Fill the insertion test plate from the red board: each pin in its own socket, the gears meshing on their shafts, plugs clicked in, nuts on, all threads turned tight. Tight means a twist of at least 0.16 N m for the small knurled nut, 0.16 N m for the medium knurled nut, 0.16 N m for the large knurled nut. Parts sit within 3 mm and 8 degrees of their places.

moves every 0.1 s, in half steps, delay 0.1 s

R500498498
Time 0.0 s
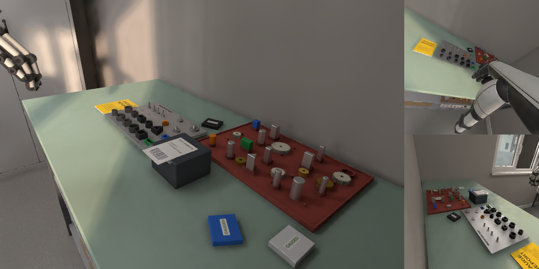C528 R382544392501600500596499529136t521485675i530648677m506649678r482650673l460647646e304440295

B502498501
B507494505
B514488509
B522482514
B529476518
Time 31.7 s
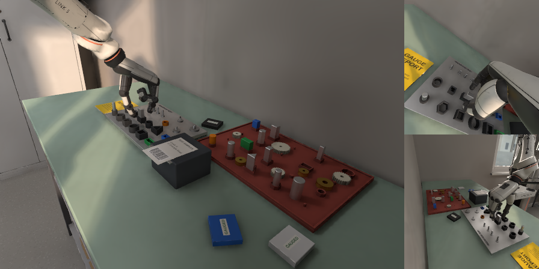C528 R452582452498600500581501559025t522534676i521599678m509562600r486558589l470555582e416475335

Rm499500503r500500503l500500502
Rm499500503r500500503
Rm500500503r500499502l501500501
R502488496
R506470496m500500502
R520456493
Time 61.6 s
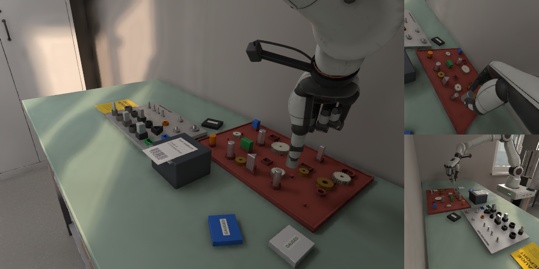C528 R550563364500600500544500590007t521546676i522586678m509563590r486559580l469559573e448465295

R408496559500524500500
R412498559498520500500
R417498555498518500500
R425498548500516500500
R429500544502514502500
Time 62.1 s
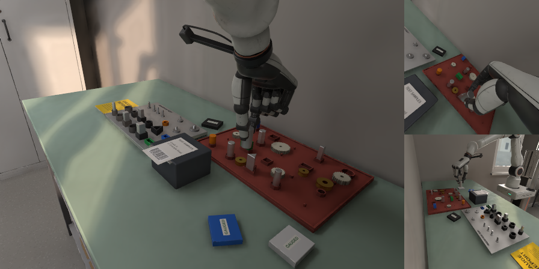C528 R527562380500600500562500579008t521546676i522586678m510564589r486561580l469559572e432459295

R437498540502512502500
R440498538500512500500
R442498537500512500500
R442498537500512502500
R442498537500514502500
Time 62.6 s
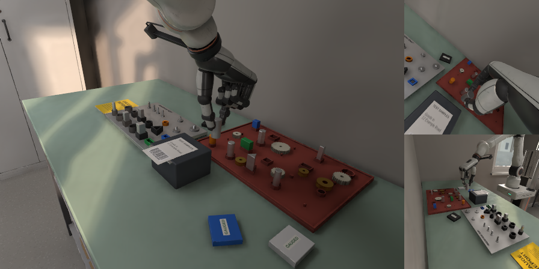C528 R512563390500600500570499572008t521546676i522586678m510564589r486561580l469559572e427457295

R440498538500514500500
R435498540500514500500
R429500544500516500500
R423500549500518500500
R415500555500518502500
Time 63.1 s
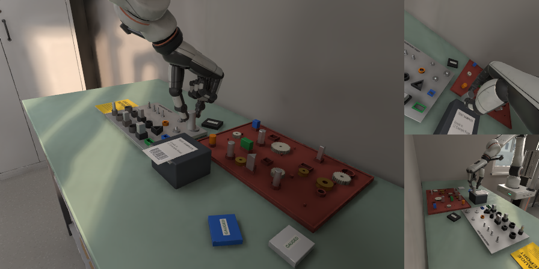C528 R495563401500600500579500561008t521546676i522586678m510564589r486561580l469559572e422457298

R408500559500520502500
R406500561500520500500
R408500561500520500500
R410500559500522502500
R415504553500522502500
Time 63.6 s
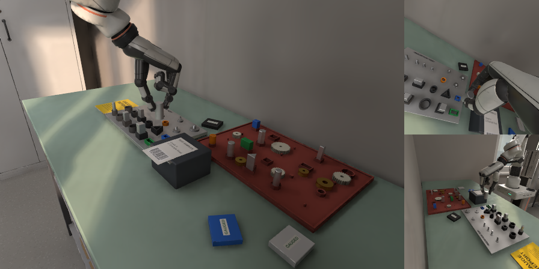C528 R472563418501600501589499545008t521546676i522586678m510564589r486561580l469559572e417459307

R425510546500522500500
R440522538500516500500
R450536533500508502500
R465544522
R481542509
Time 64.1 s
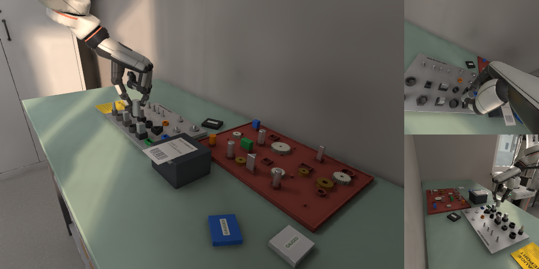C528 R452569432501600500596499529008t521546676i522586678m510564589r486561580l469559572e412466323

R494528500
R500512496
hold
hold
hold
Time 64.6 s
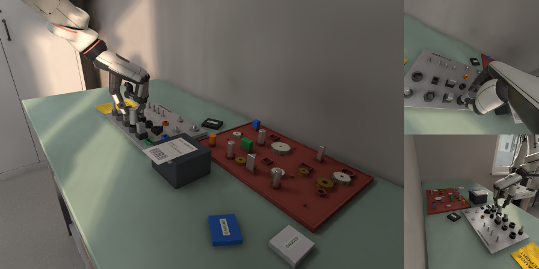C528 R450575432500600501596500529008t521546676i522586678m510564589r486561580l469559572e412467325

hold
hold
R500496496
R502496496
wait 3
R496500498500500498500
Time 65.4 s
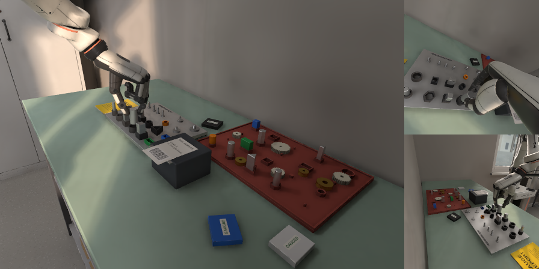C528 R451575432500600501596500529008t521546676i522586678m510564589r486561580l469559572e412467324

R494504498502500498500
R494506496502500498500
R496504496
R498506496t503514496
R500510498
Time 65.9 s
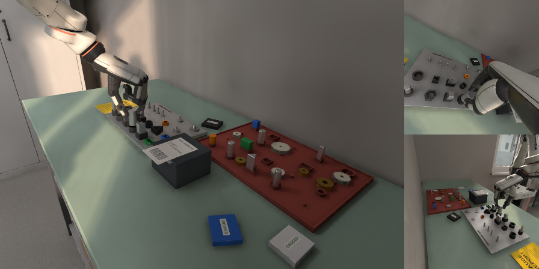C528 R450576432501600502596498529008t521546676i522586678m510564589r486561580l469559572e412467324

R500514498
R500516498
R500518496
R500514498
R500508498
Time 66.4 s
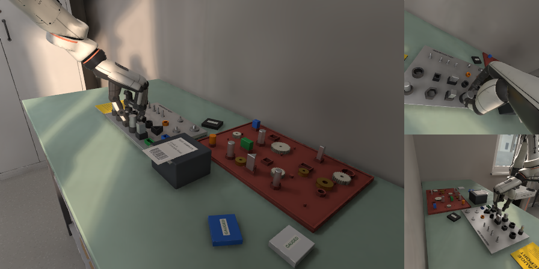C528 R450581432501600501596498529008t522546676i522586678m510564589r486561580l469559572e412468327

R500504498
hold
hold
Rt501507498i501493498
Rt499500500i500499500
Rt500499500i500501500
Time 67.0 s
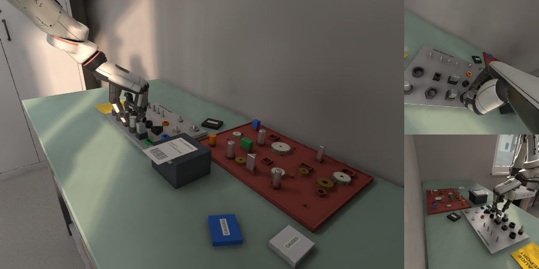C528 R450582432501600502596498529010t522545677i522587678m510564589r486561580l469559572e412469327

R500500496t500499500i500502500
Rt501498500i500502500
Rt500498500i499502500
R500498498t500493500i499507500m500498504r500500504l501498504
Rt499494500m500499505r500498505
Rm499499510r500496506l501497508
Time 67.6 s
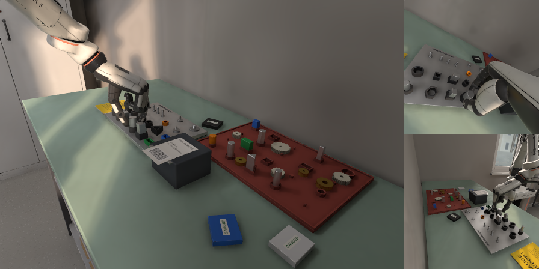C528 R450582432501600501596498529018t522539677i521594678m510563592r486560582l469558575e412469327

Rm499500507r500498507l500499505
Rm500500504r500499506l500500504
Rm500500503r500501505l501500502
Rm500500503r500500503l501500502
Rm500500503r500500503l501500502
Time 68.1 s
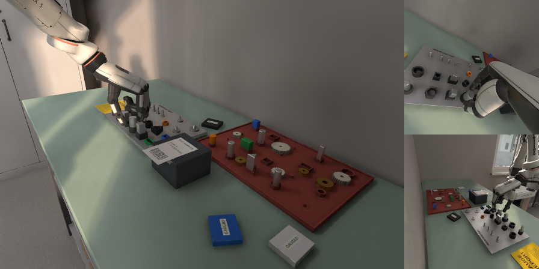C528 R450582432501600501596498529021t521537677i521597678m509562601r486557592l469556582e412469327

Rm500500503l500500502
Rm500500503
R500488498l500499501
R500474498
R500462498
R498460498l501500500
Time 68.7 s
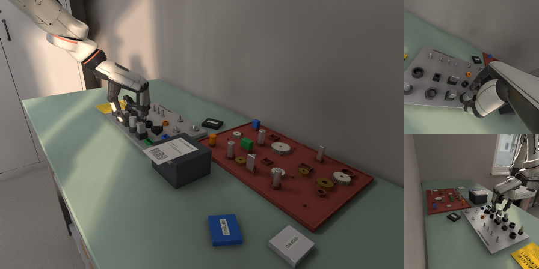C528 R450579432501600501596498529021t521537677i521597678m509562605r486557594l469555584e412467325

R498470498
R500486498
hold
hold
hold
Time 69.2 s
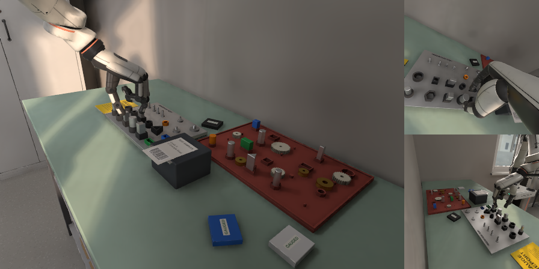C528 R450574432501600501596498529021t521537677i521597678m509562605r486557594l470555584e412467324

Rt500498500i500502500m499500502
Rt499488502i501514502m499501516
Rt500472503i502532503m498513545
Rt500457499i506539499m498554564
Rt501466497i506530496m499581550
Rt500477496i509519496m502567521
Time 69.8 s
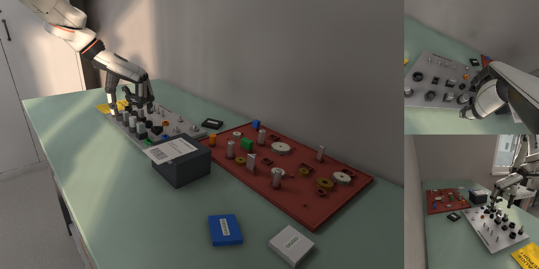C528 R450574432501600501596498529077t521507679i524630681m507580657r486557594l470555584e412467324

Rm502533502
Rt500496499m502510499
Ri501500500
R500492496t500505501i500495501m500493500
R504482496t500511501i500489501m500487500
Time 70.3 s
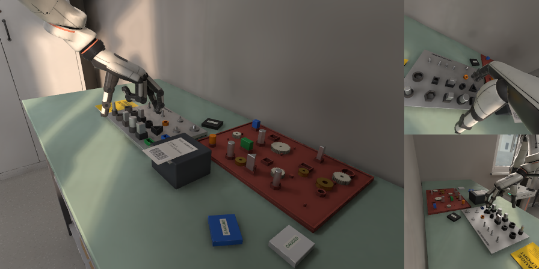C528 R450574432501600501596498529136t521484675i533649677m509648678r486557594l470555584e412467324

R512476493500502500500t500512501i500487500m500487500
R527480486500504500500t500513500i501489499m500487500
R537488480500508500500t500512500i500489500m500487500
R541494480500512500500t500512500i500487500m500488500
R549496479500516500500t500513500i500487500m500488500
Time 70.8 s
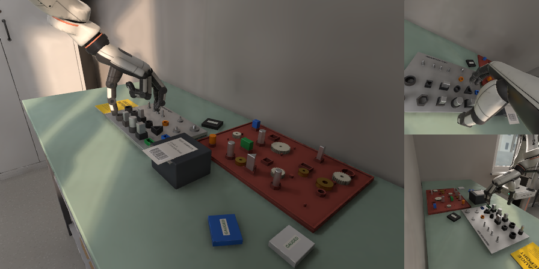C528 R456570429501600501597498525100t521505677i533627678m509625678r486557594l470555584e414465321

R560500474500518500500t500511500i500488500m500488500
R566500468500520500500t500510500i500487500m500488500
R572500466500520498500t500510500i500488500m500488500
R574500466500518498500t500510500i500488500m500488500
R572500468498518500500t500510500i500489500m500489500
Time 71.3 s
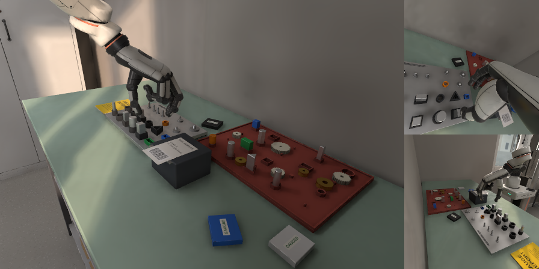C528 R471570423501600502600499509065t521521677i533608678m509607678r486557594l470555584e418466321

R574500466498520500500t500510500i500489500m500489500
R574500466500520498500t500510500i500495500m500496500
R572500466500520498500t500510500i500496500m500496500
R572500466500520498500t500502500r500500499
R574500466500520498500t500501500r499500500
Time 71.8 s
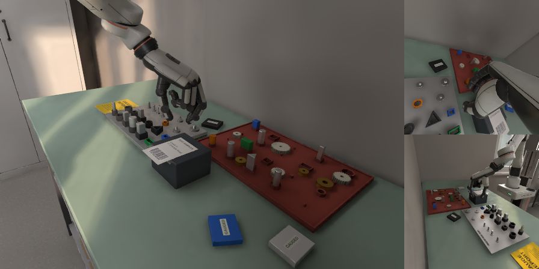C528 R491571414501600501600499491036t521537677i533594678m509594678r486557594l470555584e425467322

R572500468500518498500t500501500r499500500
R572498468500518500500t500508498i500497499m500498499r500500498l500500499
R572502466498520500500t500502500i500499500m500501500r501500500l500500501
R574500464498520498500t500503500i500499500m500499500l501500500
R572500466500518498500t500505499i500498499m500497499r500501497l501501497
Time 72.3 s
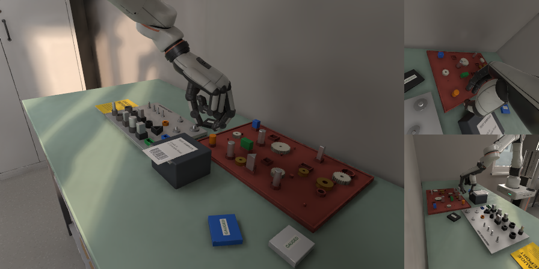C528 R511572406500600500596500473027t522542676i534591677m509591677r486557593l470555584e433471324

R574498466500520498500t500499500i500501500m500501500r499500500l501500500
R572502466500520500500m500502501l500500501
R572502466500518500500
R572500466500518498500r500500501
R572500466500520498500
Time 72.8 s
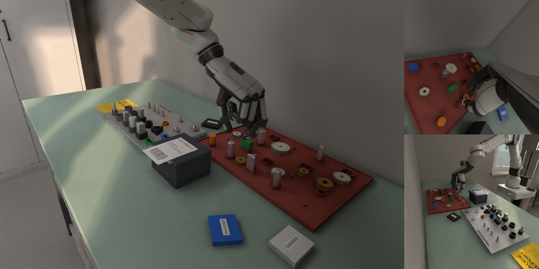C528 R533572396500600500589500455030t521541676i534592678m509592678r485557593l470556584e445478327

R572500466500520498500
R572500466500518498500
R572500468500518500500
R572500468500518500500
R568502470500518498500
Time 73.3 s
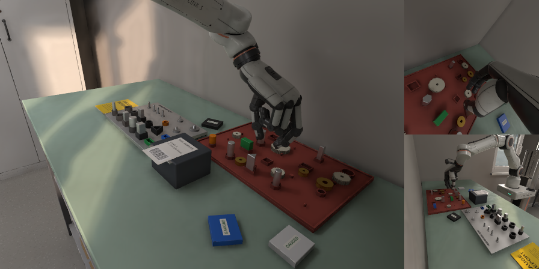C528 R553573387500600500579501439030t521541676i534592678m509592678r486557594l470556584e457488329

R560500472500518498500
R549500477500516498500
R543502481500514498500
R537506482500510500500
R529508484500506500500
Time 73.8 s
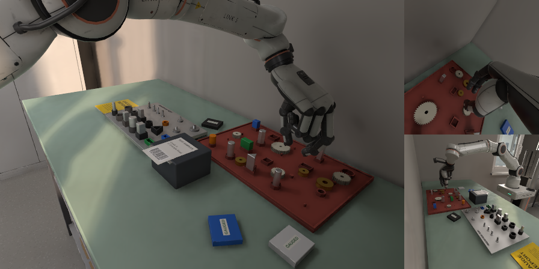C528 R566573382500600500570500429030t521541676i534592678m509592678r486557594l470556584e465499331

R519512489
R510510493
hold
hold
hold
